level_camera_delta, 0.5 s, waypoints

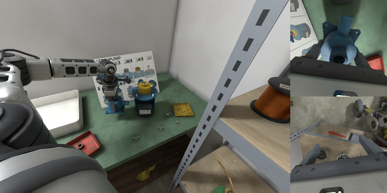R 338 473 -394, 0 100 0, -78 0 63, 110. L -164 424 468, 0 100 0, 2 0 -100, 80. Base. Head 39 39. Camera 520, 0 63 78, 100 0 0

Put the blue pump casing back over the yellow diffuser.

R500500500 L541345510500500500490 B500500500
